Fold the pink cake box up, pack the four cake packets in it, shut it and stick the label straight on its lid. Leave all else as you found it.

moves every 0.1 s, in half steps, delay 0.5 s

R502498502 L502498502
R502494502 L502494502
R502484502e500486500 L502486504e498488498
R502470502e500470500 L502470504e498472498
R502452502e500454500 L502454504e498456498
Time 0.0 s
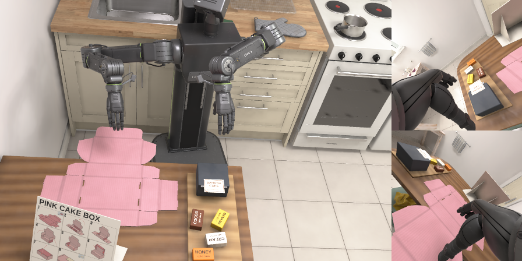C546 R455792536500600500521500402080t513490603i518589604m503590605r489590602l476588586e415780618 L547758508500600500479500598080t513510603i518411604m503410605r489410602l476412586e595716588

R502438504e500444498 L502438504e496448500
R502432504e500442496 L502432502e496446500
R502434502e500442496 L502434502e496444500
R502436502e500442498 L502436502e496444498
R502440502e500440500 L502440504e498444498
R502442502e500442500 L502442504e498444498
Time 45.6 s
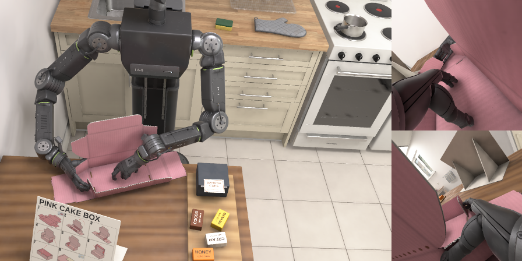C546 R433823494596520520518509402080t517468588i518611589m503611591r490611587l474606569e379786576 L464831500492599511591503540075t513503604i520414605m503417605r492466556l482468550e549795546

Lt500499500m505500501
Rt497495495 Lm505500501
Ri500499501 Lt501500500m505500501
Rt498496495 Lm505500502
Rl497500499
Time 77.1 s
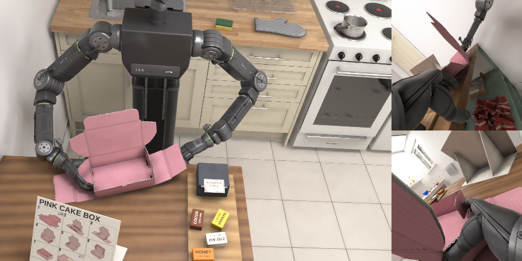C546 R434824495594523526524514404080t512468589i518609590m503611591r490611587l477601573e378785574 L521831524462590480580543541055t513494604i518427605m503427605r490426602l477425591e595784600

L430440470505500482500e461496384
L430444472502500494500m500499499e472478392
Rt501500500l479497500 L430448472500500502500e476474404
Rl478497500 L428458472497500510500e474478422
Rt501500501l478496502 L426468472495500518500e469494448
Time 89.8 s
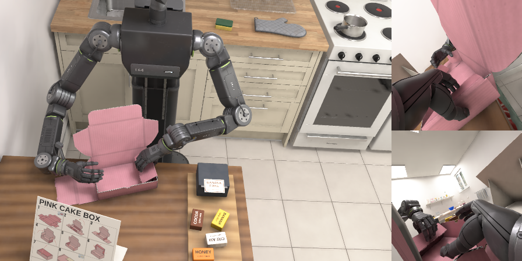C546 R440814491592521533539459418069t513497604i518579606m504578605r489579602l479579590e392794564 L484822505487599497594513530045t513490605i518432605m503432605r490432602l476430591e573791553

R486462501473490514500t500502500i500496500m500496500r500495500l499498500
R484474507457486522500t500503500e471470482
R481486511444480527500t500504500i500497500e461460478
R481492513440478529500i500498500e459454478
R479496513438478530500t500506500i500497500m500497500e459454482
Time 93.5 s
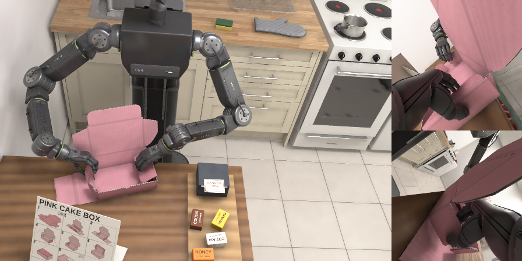C546 R431822493539588473590470531027t513519604i518558606m504558605r489559602l477560592e373776565 L484822505487599497594513530044t513489605i518432605m504432605r490432602l476430591e573791553

R506500502500498502500t500505500i500493500m500494500r500494500l500495500
Rt500505500i500493500m500494500r500494500l500495500
Rt500505500m500494500r500494500l500495500
R502500500502498502500t500506500l500495500 Lt499494500
R502504498506498502500t500507498i500496499m500499499r500493500l500493500 Lm500504500
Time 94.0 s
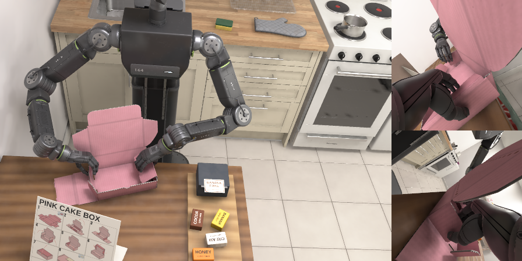C546 R432823493539588473589471535012t513525605i518549606m504550606r489551602l477553592e374776563 L484822505487599497594513530044t513489604i518432605m503432605r490432602l476430591e573791553

R504506494508498504500t502521490i499487494m500496496l500494500
R504508494510498505500t505533480i498479489m500491494
R504510492510496505500t506535477i497477487m501490494e509496475
R506510492510496505500t506534479i497476487m501489494e508492472
R506510494510496505500r501499499e508490472 Lt499495499
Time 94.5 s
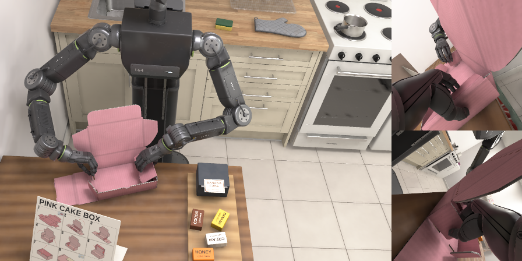C546 R433823493538589474589472536001t513530605i518543606m504543606r489543603l477545592e375776563 L484822505487599497594513530044t513489604i518432605m503433605r490432602l476430591e573791553

R504510494510498505500t505532480r500500499e507492474
Rm497488493 Lt499496499
Lt499496500
hold
Lm501504499
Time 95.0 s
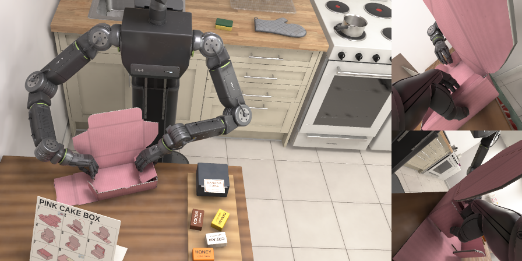C546 R433824492536591481589473536000t513534603i518543606m507543605r489538603l477540592e376776558 L484822505487599497594513530044t513488605i518432605m503432605r490432602l476430591e573791553

R500502500500498498500 Lt499496500
Ri497476486m501489494 Lt499497500m501503500
hold
hold
L500502502502500494500t500499500i500505500m500501500r500505500l500506500
L500502500503498488500m499500500
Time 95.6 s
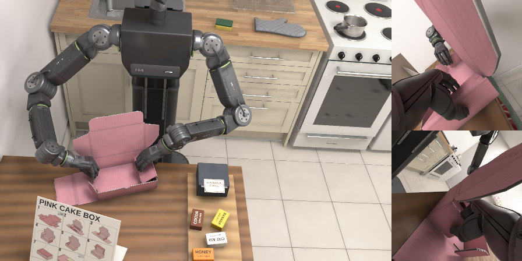C546 R434825491534593485590473535000t513534603i518543606m503543605r489538602l477540592e377775555 L484822505487599497594513530044t512489604i518432605m503432605r490432602l476430591e573791553

L498504500505498482500r500505500l500506500
L498504498505496480500t501491499m500502500r500503500
L500506498505496478500m500503500
L500506498505496480500i499502500r500501500
L502506498503496484500t500492499
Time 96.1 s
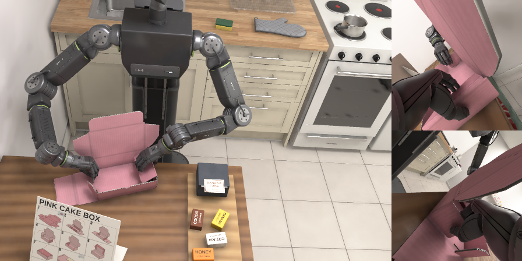C546 R434825491534593485590473535000t513534603i518543606m502543605r489538602l477540592e377775555 L484822505488599497594513531044t512489605i518433605m504433605r490433602l476431591e573791553

Li499503500
hold
hold
hold
L504510500497500510500
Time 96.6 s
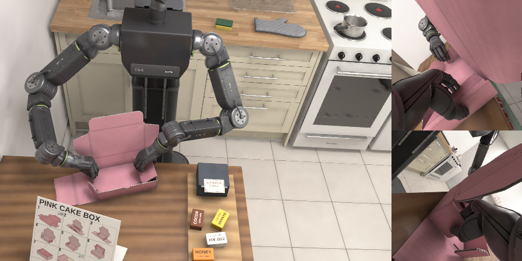C546 R434825491534593485589473535000t513534603i518543606m502543605r489538602l477540592e377775555 L484822505500600500594500533043t513488605i518434605m503432605r490437602l476437591e569790549

L508512500493500522500
L510514501490498529500
L510514501490498529500
Rt504532481i497475486m502488493 L506512500493498518500
L504510500498500504500
L502508498505500488500
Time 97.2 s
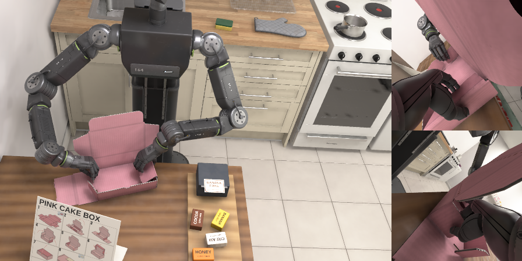C546 R434825491534593485589473535000t513534603i518543606m502543605r489538602l477540592e377775555 L484822505500600500594501533043t513489604i518434605m503432605r490437602l476437591e569790548

L500508498509500477500
R500502500 L498506498512498469500
L498508498512498467500
L500508498509498475500
hold
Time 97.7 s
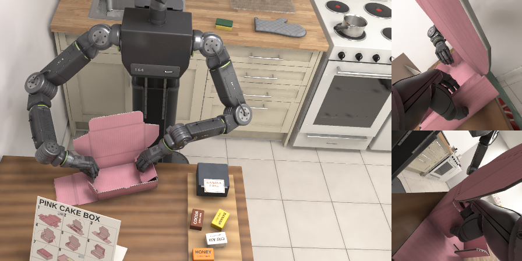C546 R434825491534593485590473535000t513534603i518543606m503543605r489538602l477540592e377775555 L485823505486599495593515533041t512487604i518434605m503432605r490436602l476437591e574791555

hold
hold
hold
L504508500498500504500t501494500i500502500r499500500l500499500
Ri497474485 L504504500495500514500t500497500i499500500m500500501r500497500l500496500
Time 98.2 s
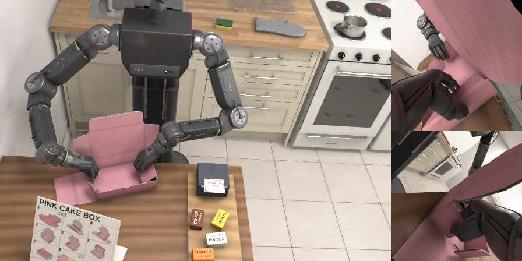C546 R434825491534593485590473535000t513534603i518543606m503543605r489538602l477540592e377775555 L484822505501600500594499533042t512488604i518434605m503433605r490437602l476437591e569790549

L504502500493500524500t500501500i500498500m500499501r500495500l501494500
L504500500493498524500t500496500i500501500m500501500r500501500l501500500
L502500500497498510500t500490499i500505500m500502500r500504500l500504500
L500502500503500490500
L500504500507500476500i500506500m500502500
L498506500510500473500t501493499i500504499e478484461
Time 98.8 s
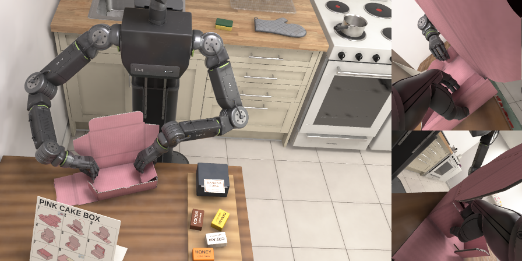C546 R434825491534593485590473535000t513534603i518543606m503543605r489538602l477540592e377775555 L484822505498600499594502533043t513488605i517434605m503432605r489435602l476435592e569790549

L500504502505500488500t500498500i500501500m500501500r500500501l500499500
L502502502498500508500t500501500i500498500m500499500r500499500
L504500502493500524500t500502500i500497500m500498500r500498500l500497500
L504500502490500527500t500495500i500502500m500501500r500501500l501500500
L502500502495500512500t501490499i500506500m500503500r500501500l500502500
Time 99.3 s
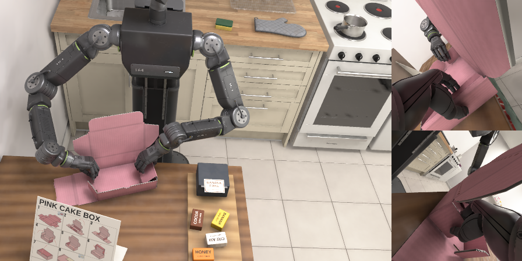C546 R434825491534593485590473535000t513533603i518542606m503543605r489538602l477540592e377775555 L485823505496600499594504533040t513487605i518435605m503433605r489437602l476437592e570791550

L502504502502500492500
L500506502509500475500t500490499r500501500
L500508500512500469500t500489498i500506499m500502499r500501500l500501500
L500506500509500475500t501488498i500507499m500503500l501502500
Lm500503500r500502500
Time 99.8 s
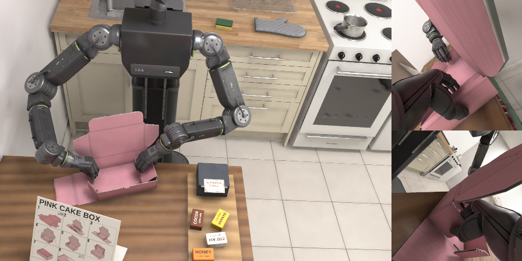C546 R434825491534593485590473535000t513533603i518542606m503543605r489538602l477540592e377775555 L484823505492600497594509533042t513488605i518434605m503433605r489436602l477436592e572790551

Rt505531482i497474484
Lt500491498i500505499m500502500
Lt500493499i500504500
Lt500495500i500503500m500501501r500501500
Lt500496500i500502500
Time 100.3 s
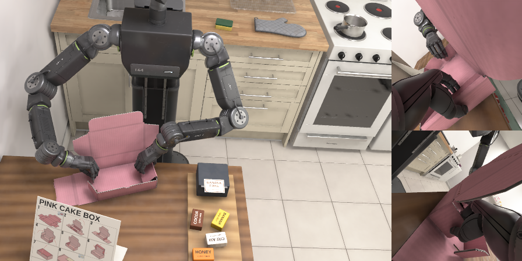C546 R434825491534593485590473535000t512533603i518542606m503543605r489538602l477540592e377775555 L485823505504600502594495533036t513485604i518436605m503435604r489438602l477438592e569789547

Lm500500501
L502506502500498502500t500498500i500501500m500501500
L502504502495500510500t500500499i500501500m500501499r500501500
L504502502493500518500t500501499i500499500m500500499r500499500l500499500
L504500502493500524500t500501500i500498500m500498500r500498500l500498500
L504502502495500516500t500490499i500504500m500501501r500501500l500499500
L502504500500500500500r500501500
L502508502505500486500m500502500
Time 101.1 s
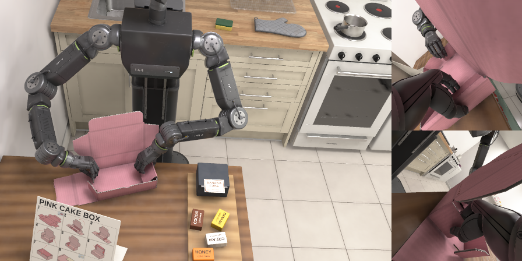C546 R434825491534593485589473535000t513533603i518542605m503543605r489538602l477540592e377775555 L485823505506600502594494533038t513486605i518436605m503435605r489438602l477440592e568789546

L502510502507500476500t501490499i500506499m500502500r500502500l500501500
Lt500496500i500503500m500501500r500501500
L502506502500500498500t500501500i500499500m500499500r500499500l500499500
L502504502495500514500t500502500i500498500r500498500
L504502502493500526500t500502500i500498500m500498500r500498500l500498500
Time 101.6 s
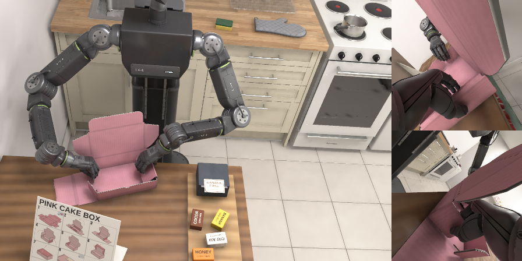C546 R434825491534593485589473536000t512533603i518542605m503543605r489538602l477540592e377775555 L485824505497600499594503533036t513484604i518436606m503435605r489438602l477438592e571790550

L504502502t501490499i499506499m500502500r500501500l500502500
L504504502500500504500l500502500
L504506502505500486500
L504508502507500476500t500491498i500506499m500502499
L504508502t500496499i500503500m500501500
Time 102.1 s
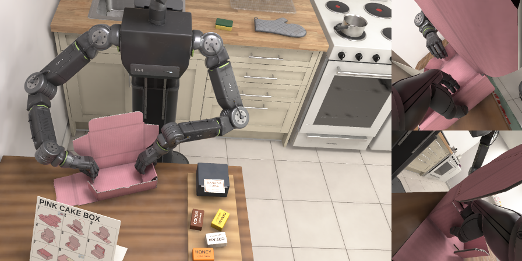C546 R434825491534593485589473535000t513533603i518542605m503543605r489538602l477540592e377775555 L485824505501600500594499533038t512486605i518435605m503434605r489437602l477438592e570789548

L502506502500498498500t500502500i500499500m500499500r500499500
L504504502495498514500l500499500
Ri497473484r501499500 L504502502493500524500
L504502502t501492499i500505500m500502500r500501500
L504504502498500504500
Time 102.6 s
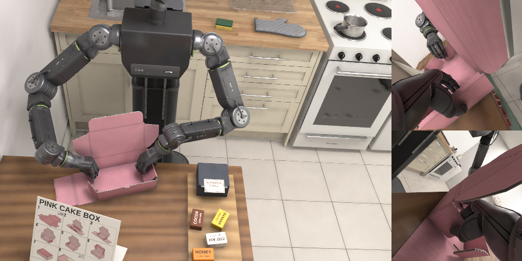C546 R434825491534593485589473536000t512533603i518542605m503543605r489538602l477540592e377775555 L486825505501600500594499533033t513482604i517436605m503435605r489438602l477439592e571789549

L504508502503500488500
L504510502507500478500t500492499i500505500m500503500r500502500
L504510502507500480500t500492498i500506499l500501500
L504508502507500486500t500492498i500507499m500504499r500503499
hold
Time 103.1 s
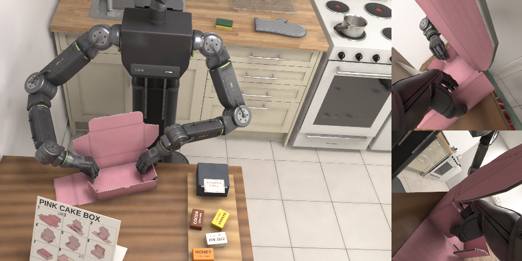C546 R434825491534593485589473535000t513533603i518542605m503543605r490538602l477540592e377775555 L486825505495600498594505533036t513483604i517435605m503434605r489436602l477439592e572790551

hold
hold
Lr500501500
hold
hold
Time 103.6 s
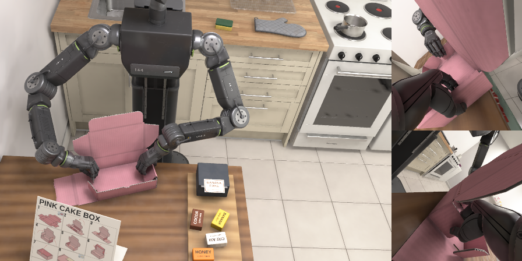C546 R434825491534593485590473535000t513533603i518542605m503543605r490538602l477540592e377775555 L486826505504600501594496533031t513479604i518436605m503435605r489438602l477439592e570789549

L504504502498498508500t500496500i500503500m500502500r500501500
L504502502493498516500t500501500i500501500m500501500r500501500
Rt504531483i497473483 L502500502491498523500t500499500i500501500m499500500r500501500
L502500502491500523500t500495499i500504499m500501500
L502500500495500512500t502479494i500512498m500505499r500502500
L504504502502500496500t504465485i499519495m501509498r500504499
L504506502507500484500t505462482i499521494m501510497r501505499
L504508502507500480500t504468486i499519495m501510498r501506499l500501500
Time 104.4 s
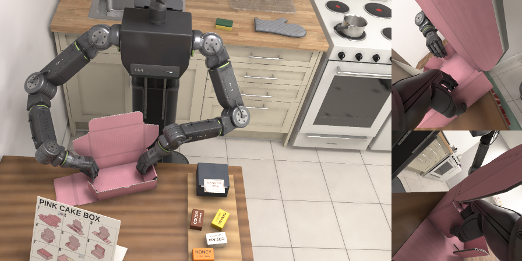C546 R434825491534593485590473535000t513533603i518542605m503543605r490538602l477540592e377775555 L486826505501600501594499534032t513480604i518436605m503435605r489438602l477440592e571790550

L502506502503500490500t502478492i500515497m500507499r500503500
L502504502498500502500t501486496i500510499m500504500r500502500
L500502502495500514500t501491498i500507499m500503500r500501500
L500502502495500518500t501489496i500509498m500504499r500503499
L502504502497500510500t502476490i500516496m500507498r500505499
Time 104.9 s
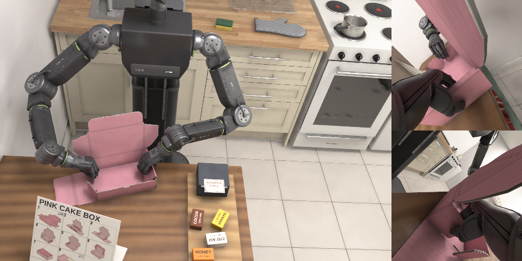C546 R434825491534593485589473536000t512533604i518541605m503543605r490538602l477540592e377775555 L487826505497600499594503534024t513474603i517438605m503437604r490439602l477440592e573790552

L504506502502500496500t504466483i499521494m500510497r500506499
L506508504505500486500t504466483
L506508504507500482500t504469485m501510497l500502500
L504508502502500492500t503478491i500515496m501507498r501503499
L502506502500498504500t502486496i501511498m501505499l500501500
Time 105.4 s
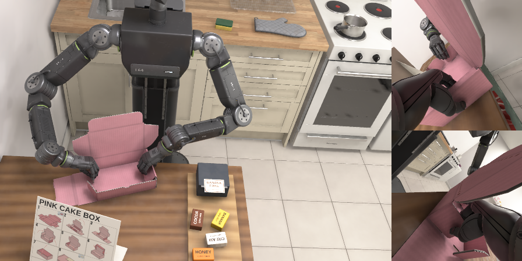C546 R434825491534593485589473536000t512533604i518541605m503543605r490538602l477540592e377775555 L486826505493600497594507533025t513476604i518439605m503438605r489439602l477440592e573790552

L502504502495498512500t501491498i501508499m500503500r500502500
L500504502495498516500t501489497i500510498m500504499
L502506502498500506500t502476490i499516496m500508498r500504499
L504508502502500494500t504467483i499522493m500511497r501506499
L506508504507500484500t505466483r501506498
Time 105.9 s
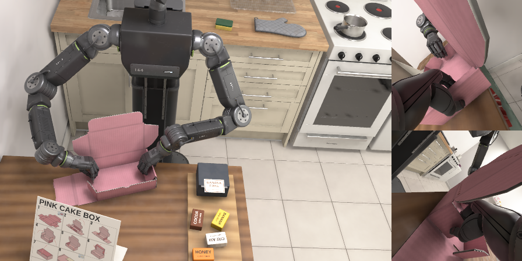C546 R434825491534593485589473535000t512533604i518541605m503543605r490538602l477540592e377775555 L487826506499600499594501533022t513473603i517439605m503439604r489440602l477442592e572790551

L508508504507500482500t504470485r500506499l500501500
L506508502505500490500t503476489i500517495m501509497
L504506502500500502500t502481492i500514496m501507498r500504499
L502506502497500510500t502486495i500511497m501505498r500503500
L502504502495498512500t502484494i499514496m500507498r500504499
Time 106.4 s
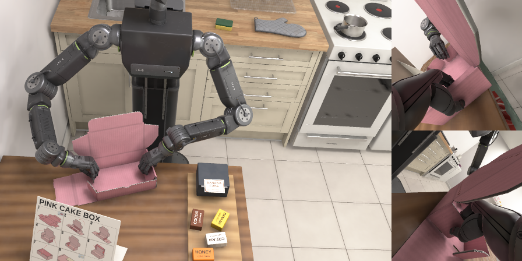C546 R434825491534593485589473536000t512533604i518541605m503543605r490538602l477540592e377775555 L487827506493600497594507534020t513473603i517440605m503440605r490440602l477442592e574790553

Rt506531482 L504506502498498506500t503472487i499520494m500510497r500506499
L506508502500500496500t504468484i499522493m500511497r501507498
L510508505505500490500t504468483i500522492m501511496l500501500
L512510505505500486500i500523492m501512496
L512510505505498488500
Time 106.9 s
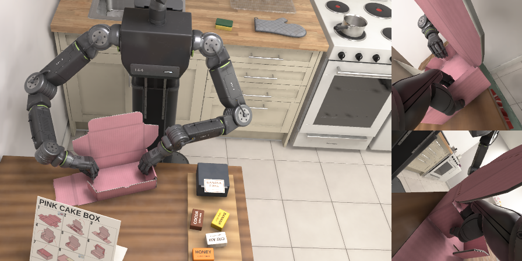C546 R434825491534593485589473535000t512533604i518541605m503543605r490538602l477540592e377775555 L487827506496600499594504533020t513473603i518440605m504439604r489440602l477443592e573790552

Lt504470484r500507498
hold
hold
hold
hold
